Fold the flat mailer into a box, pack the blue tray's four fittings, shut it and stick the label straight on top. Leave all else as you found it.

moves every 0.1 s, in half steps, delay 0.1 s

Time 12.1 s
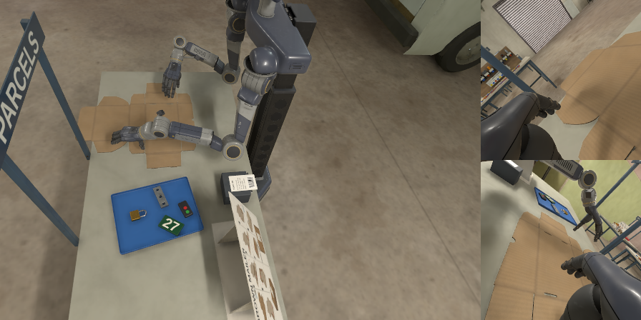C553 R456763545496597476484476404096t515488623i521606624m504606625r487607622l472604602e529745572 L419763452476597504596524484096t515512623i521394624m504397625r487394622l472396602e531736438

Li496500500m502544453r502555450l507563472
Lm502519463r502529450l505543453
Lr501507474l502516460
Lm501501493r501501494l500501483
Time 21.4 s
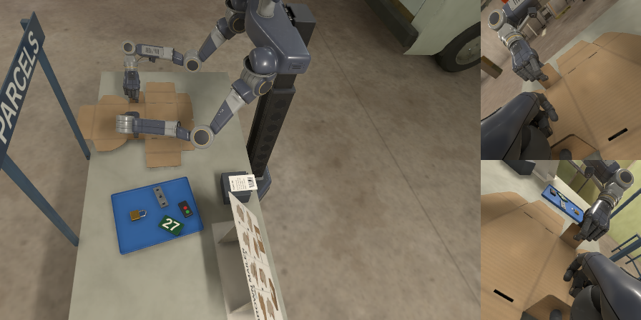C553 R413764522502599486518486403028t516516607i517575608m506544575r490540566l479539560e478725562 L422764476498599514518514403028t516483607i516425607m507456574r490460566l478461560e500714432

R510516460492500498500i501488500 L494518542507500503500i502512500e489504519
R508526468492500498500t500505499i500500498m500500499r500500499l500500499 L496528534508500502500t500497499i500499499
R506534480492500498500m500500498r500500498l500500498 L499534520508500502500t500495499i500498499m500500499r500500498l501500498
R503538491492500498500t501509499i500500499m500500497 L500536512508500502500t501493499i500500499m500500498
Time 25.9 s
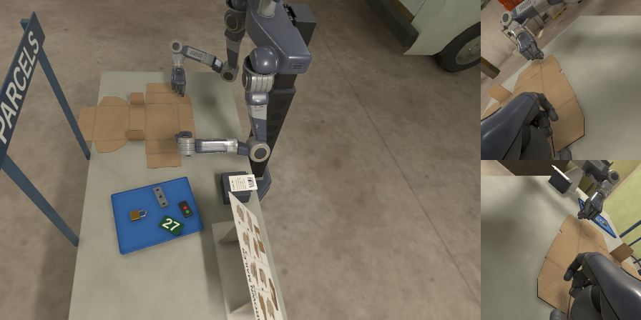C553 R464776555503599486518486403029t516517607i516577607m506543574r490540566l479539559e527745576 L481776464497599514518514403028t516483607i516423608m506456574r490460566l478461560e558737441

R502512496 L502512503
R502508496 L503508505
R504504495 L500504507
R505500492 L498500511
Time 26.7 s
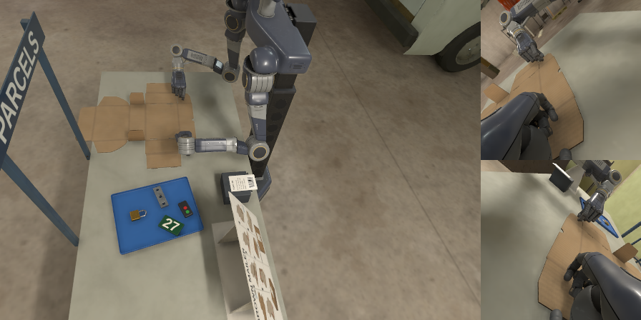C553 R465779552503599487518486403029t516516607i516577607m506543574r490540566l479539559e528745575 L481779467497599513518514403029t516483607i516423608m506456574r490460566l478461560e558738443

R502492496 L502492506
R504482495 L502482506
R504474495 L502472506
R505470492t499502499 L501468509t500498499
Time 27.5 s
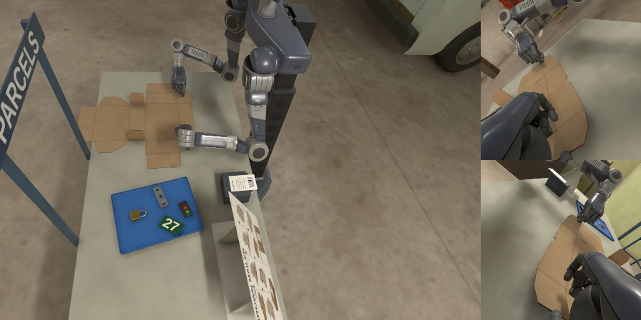C553 R465769550502599487517487402029t516516607i516577607m506543574r490540566l479539559e527745576 L480769469497599513519513403031t516485607i516423608m506456574r490460566l478461560e557738442

R507474474 L496474531t500496498
R506484477 L497482525
R503502493t499502499 L501502509
R499518513 L503520491t500498499
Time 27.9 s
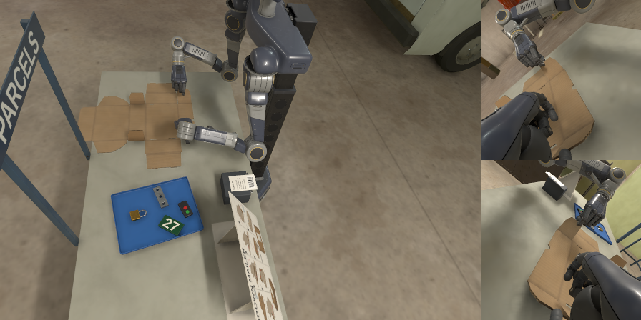C553 R466764546502599487518487402028t516517606i516577607m506543574r490540566l479539559e526744577 L480764473497599513518513403028t516482606i516423608m506456574r490460566l478461560e555738441

R497532521 L505532482
R498536523497498499500 L505536482
R496534524489498498500t499501499 L506534480511500502500
R496532527481500496500t499500500 L507532478519500504500t500499500
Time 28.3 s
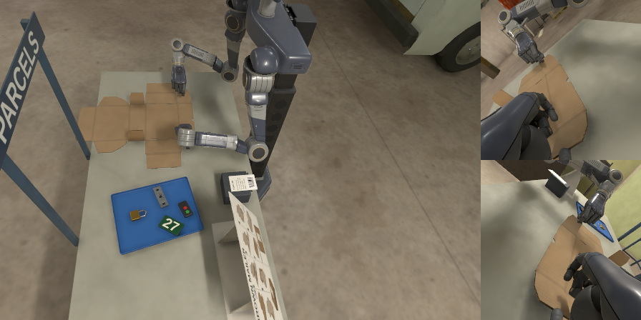C553 R465770550503599486518485403027t516518606i516577607m506543574r490540566l479539559e527745576 L480770468497599514518514403027t516482606i516423608m506456574r490460566l478461560e556738442

R497532521482500498500 L505532482518500502500
R500530512490500499500t500498501 L505530492511502502500t500502501
R503520493496500501500 L501520509
R506510480t501499500 L497510521e501502504
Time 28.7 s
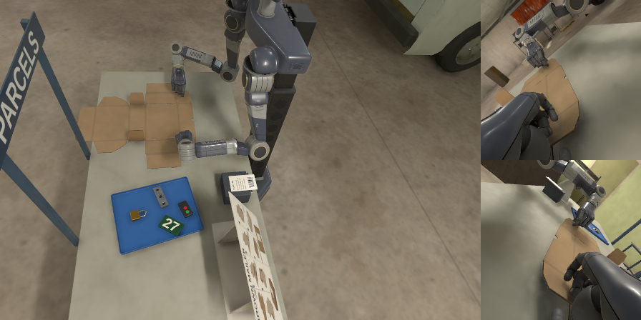C553 R465777553505597475517475405028t515518606i516577607m506543574r490540566l479539559e526745576 L481777466495597525517526405027t516482606i516423608m506456574r490460566l478461560e558739444

R508502471 L496502527500500500500
R508496471 L497496528
R506482480503500501500 L498482523497498499500
R504468488507500500500 L500468514492498498500
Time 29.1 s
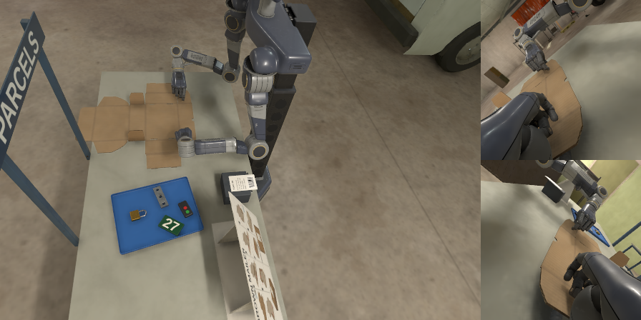C553 R466777547505597475518475405028t516517607i516577607m506543574r490540566l479539559e528745575 L480777472495597525517525405028t516483607i516423608m506456574r490460566l478461560e558739445

R505460485508500502500 L499460517492500498500
R506458477508500502500 L496458524492500498500
R509462466508500502500 L494460535490500499500
R511468457508500502500 L493466545490500499500
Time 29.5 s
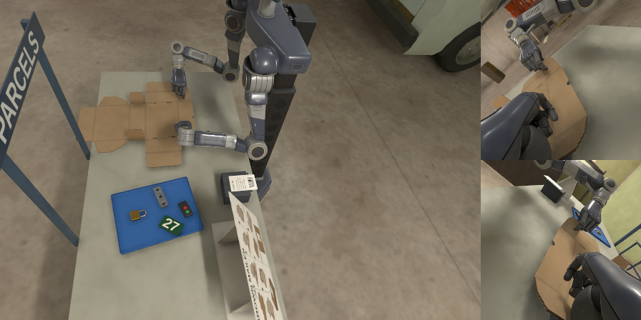C553 R466768543504598481518481403028t516517607i516577607m506543574r490540566l479539559e528745575 L479768476497598518518519404029t516483607i516423608m506456574r490460566l478461560e556739444

R512476452507500503500 L493476552494500499500
R512484449504500502500i501496500 L493484555497500499500t500499500i500504500
R512496449500500500500i501488500 L490496551i501512500
R512506452497500499500i501488500 L491506549503500501500
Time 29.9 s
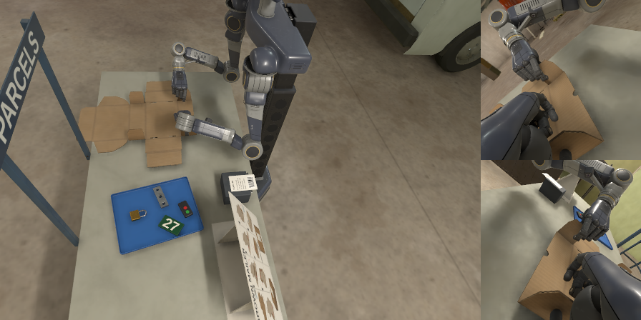C553 R469764533502599486518486403028t516517607i517575608m506543574r490540566l479539559e528745576 L477764487497599514518514403028t516483607i516425608m506456574r490460566l478461560e552740445

R510518460493500497500i501488500 L494518542507500503500i502512500
R509526466489500498500t500505499i500501499 L495526537509500503500t500494498i500498499m500500499r500501498l501500499
R506534480490500499500t500504500i500502499m500500498r500500498l500500499 L497534521508500502500m500500498r500500498
R503536491490500499500t500506499i500499498m500500497l500500498 L499538510508500502500t501491498i500500498m500500497r500500497l500500498
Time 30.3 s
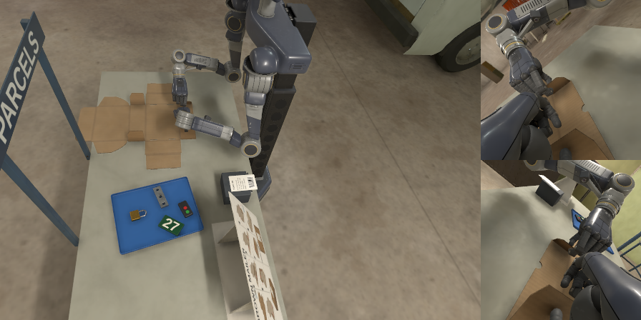C553 R470768524504598481518481404021t516518607i518565607m506543574r490540566l479539559e530745576 L476768495496598518518519403021t516481607i518434607m507456574r490460566l479461559e551741449

R502534499493500500500t500506499i500497499r500500497 L501534502508500502500
R501530504496500501500t501505499i501496499m500500498 L503530498506500501500t501494499i501506499m500500498l500499498
R501524504497500499500t501504500i501496500l500501499 L502524496503500501500t500496500m500500498r500499498
R500520507t501504500i501495499m500500499r500501499l500501499 L502518496t500496500i500504500
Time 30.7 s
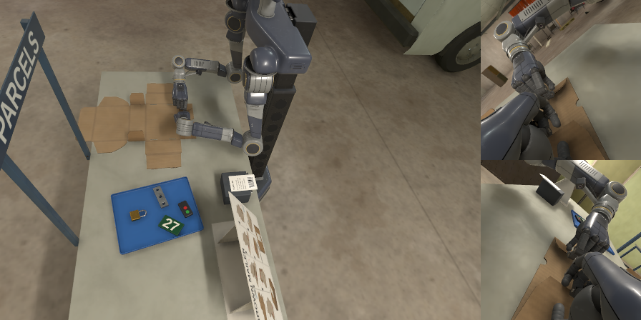C553 R470775524504597477518476405015t516525605i518566607m506544571r490540563l479539557e532744575 L476775495496597523518524405012t517473605i518437606m507456571r490460563l478460557e554742452

R500516507t501501501i501495498 L502512496t500496499i500504499l500500499
R499512506 L502510499t501495500i501505499m500500499r500500499
Lt501495500i501506499m500500499l500500499
Lt501495500i501506499m500500499r500500499
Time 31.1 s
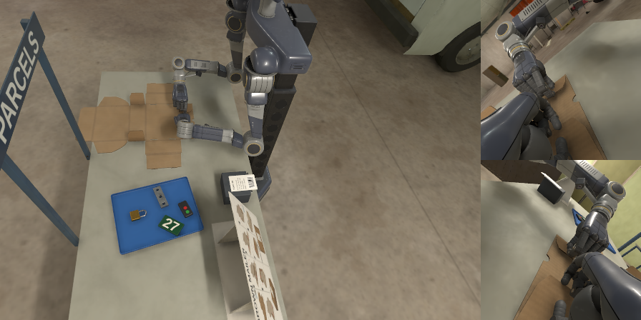C553 R470777524504597477518477404013t516528603i518569610m506543570r490541563l478540557e533744574 L476777494495597523518524405004t517468603i519441605m507456569r490459562l478460556e554742452

R501502504 L502502503t501494500i501506499m500500499r500500499l501500499
R499496506 L502494503t501494500m500500499
R501480504t501496503i500497497m500500501r500500501l500499501 L499476503t500501503i499496501m500500501r499500500l501500500
R502460503501500502500t499494503i499504498m500500503r500500502l500500501 L501458502497500499500t498512504i497484503m500501503r500500502l500500502
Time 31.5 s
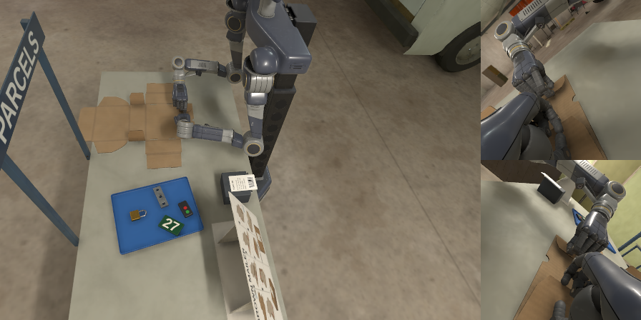C553 R470776525505597477518477404013t516527604i518567609m506543570r490541563l478540557e532745574 L476776494496597523518524405000t518461603i520448604m507456568r490459561l479460555e554742452

R502444506506500501500t499492503i498510500m500500504r500499503l500500502 L503442498493500500500t497519503i496478503m500500506r500502503
R499432510507500500500t498492501i498511500r500500502 L503434491492500498500t498518501i497480502r500502503
R497430521508500502500t499494500i499506500r500500502 L507430478492500498500t499510500r500500502l500500502
R495434532508500502500t501497500r500500501 L507434467492500498500t500505500r500500502
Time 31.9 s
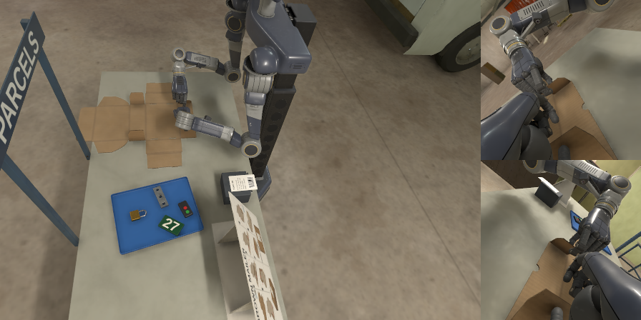C553 R470764527504598482518481403026t515518607i516576608m506543574r490540565l478540558e529745576 L476764493496598519518519404024t515480607i516425608m507456574r490461564l479460557e551741449

R487456539l500499501 L503456460494500499500i500499500l500500502
R480480542t501500500 L496480457t501501500r500500502
R468490554502500499500 L490492440499500498500r500499501l500501501
R456492569503500501500l501500500e456494528 L487492421
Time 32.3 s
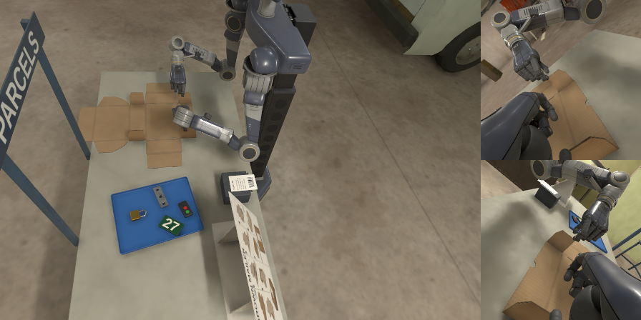C553 R466756535503599484518484403029t516516607i516577607m506543574r490540566l478539559e523744578 L476756483497599515518516403028t516483607i516423608m507456574r490460566l478460559e548738441

R450490578 L483490411498500501500
R449494579 L482492409
R445502574 L478502412e485468450
R440514570e452480543 L472514413497500499500
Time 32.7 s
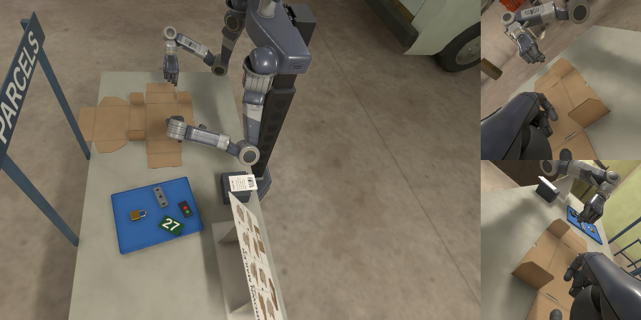C553 R455754552503599485518485403029t516516607i516577607m506543574r490540566l479539559e513743584 L471754464497599514518515403028t516483607i516423608m507456574r490460566l478461559e546734431

R436524563e456474557 L464526416
R434534560503500501500e457472559 L460534424
R438540555e459474543 L461538430
R445542548 L466540436
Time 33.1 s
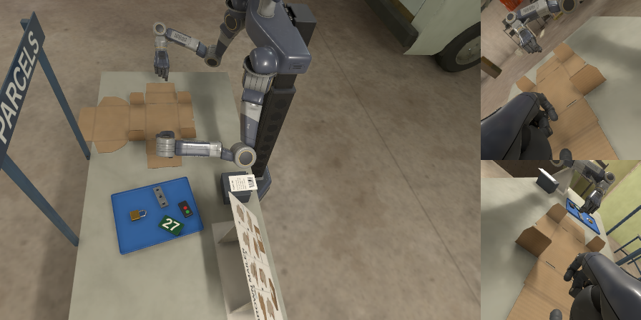C553 R441761566503599486518486403029t516516607i516577607m506543574r490540566l479539559e503737595 L463761446498599514518514403028t516483607i516423608m507456574r490460566l478461559e540727423

R461544532 L477544453
R477544520 L488544470
R492536510 L496538486
R499528503 L501528497
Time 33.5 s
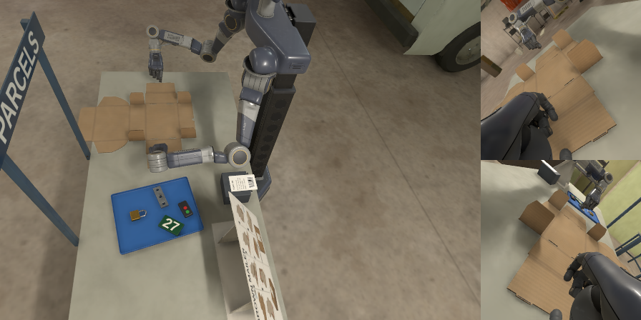C553 R433770572503599486518486403029t516516607i516577607m506543574r490540566l479539559e497734599 L458770437497599514519514403028t516483607i516423608m507456574r490460566l478461559e535724420

R503516501 L504514502
L501504502
L501500502500500500500
hold
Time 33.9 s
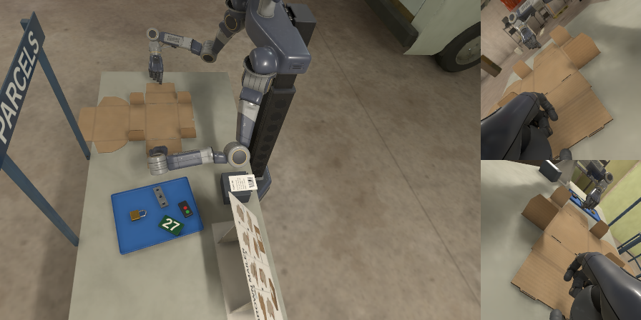C553 R433773572503599486519486403029t516516607i516577607m506543574r490540566l479539559e497734599 L458773437497599513518514403028t516483607i516423608m507456574r490460566l478461559e534725421

hold
hold
R501510497 L504510502
R499522496 L505522504
R501524497 L503524505
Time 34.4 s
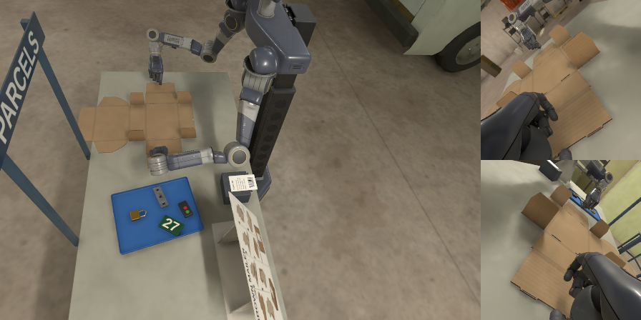C553 R433775572503599486518486403029t516516607i516577607m506543574r490540566l479539559e497734599 L458775437497599514518514403028t516483607i516423608m507456574r490460566l478461559e534725421

R502518499 L503518505
R502512496 L502512506
R504508495 L502508506
R503502493 L500502507
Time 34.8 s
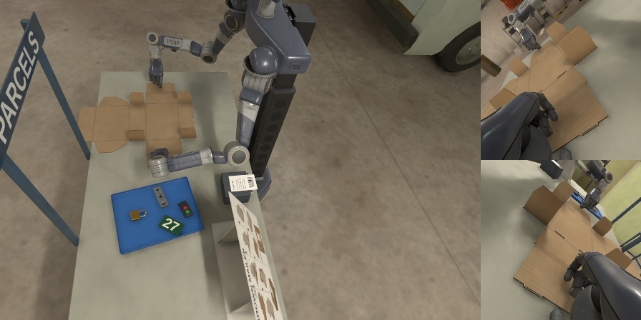C553 R433779571503599486518486403029t516517607i516577607m506543574r490540566l479539559e497734598 L458779438497599514518514403028t516483607i516423608m507456574r490460566l478461559e534726423

R503500491 L499500510
R504500488 L499500513
R505500490 L500500512
R503500493 L501500509
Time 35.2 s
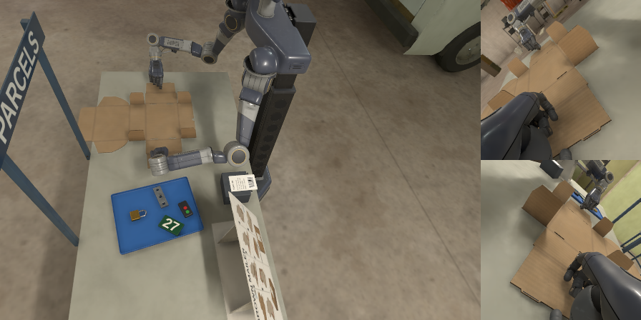C553 R433779569503599487518486403028t516517607i516577607m506543574r490540566l479539559e498735597 L458779440497599513519514403029t516483607i516423608m507456574r490460566l478461559e534727423

R502500496 L501498504
R502492496t500501500 L501490504
R502480496 L501480504
R503470493t499502499 L500470507t499499499e502492492
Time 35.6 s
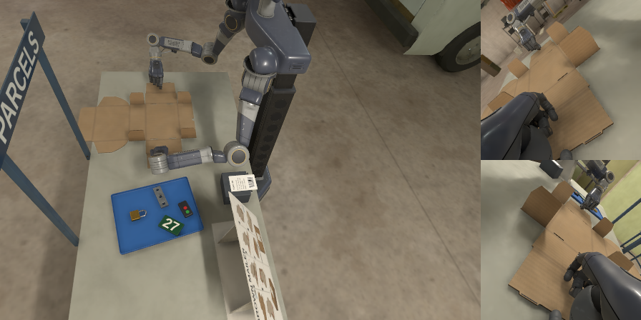C553 R433778568503599487518487403029t517516607i516577607m506543574r490540566l479539559e498735597 L458778441498599513518513403030t517484607i516423608m507456574r490460566l478461559e534727424

R503466491 L500466512e502492492
R506464487 L501464516e501494494
R507464481t499503498 L499464520t499497498
R508468476 L497466525
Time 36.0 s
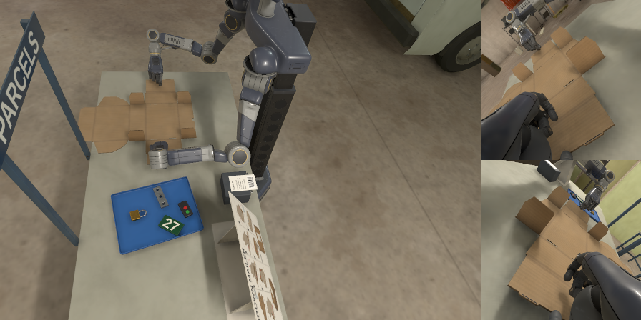C553 R433770567502599487518487403030t516515608i516577607m506543574r490540566l479539559e498735597 L458771442497599513519513403031t516485608i516423608m507456574r490460566l478461559e535726422

R509472473t499504498 L495470529
R508478476 L496478527t499497498
R507490481 L499488520t499497498
R502508496 L501506504t499497498
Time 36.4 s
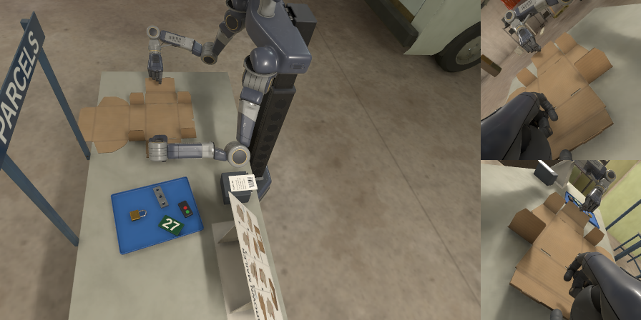C553 R434764563502599487518487403028t516517606i516577607m506543574r490540566l479539559e498735596 L457765446497599513519513403029t516484607i516423608m507456574r490460566l478461559e534725422

R499526513 L502524489
R499538520 L505536482
R497540521497498499500 L506540480503500501500
R497536525492498498500 L505536475508500502500
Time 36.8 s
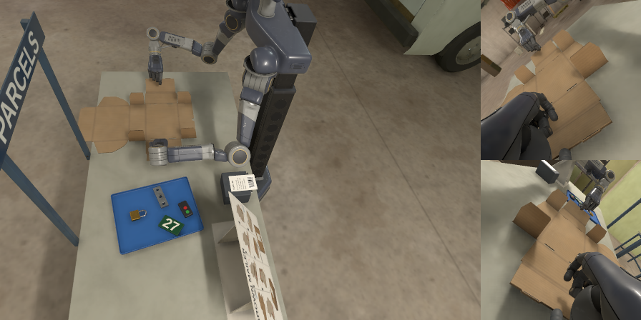C553 R434769566502599487518487403028t516517606i516577607m506543574r490540566l479539559e498735597 L458769443497599513519513403028t516482606i516423608m507456574r490460566l478461559e534726422

R495528532484500498500 L506528470517500504500t499499499
R495524532483500496500t499500500 L509524470517500504500t500501500
R498522523486500497500t500498501 L507522478514500503500t501502501
R502516503492500498500t501498501 L503514501
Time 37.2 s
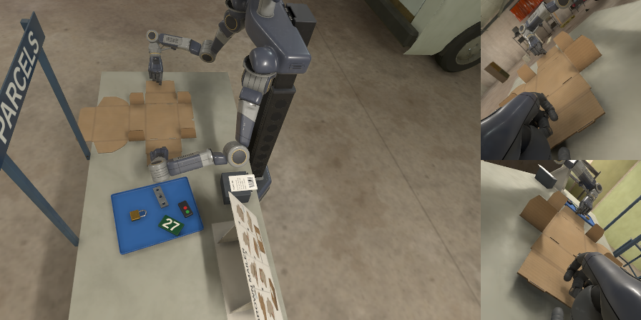C553 R432776572505597477518476405026t515519606i516577607m506543574r490540566l479539559e496733598 L459776437496597523518524405027t515481606i516423608m507456574r490460566l478461559e534726422

R505506482 L498506518t500502501
R508502471 L495502529
R508500468 L496500531t500501500e501504504
R509498470 L496498531
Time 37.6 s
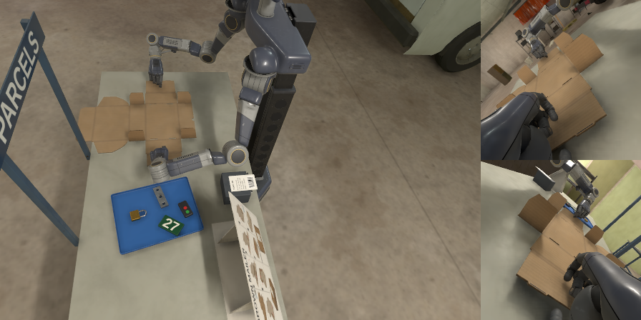C553 R433777568505597474518474405028t516517607i516577607m506543574r490540566l479539559e496734597 L458777441495597525518526405029t516483607i516423608m507456574r490460566l478461559e533727424

R508496471 L497496528
R506478480501500502500 L498478523498500501500
R505458485504500502500 L499458517496500501500
R505448482506500501500e501498504 L498448518494500499500
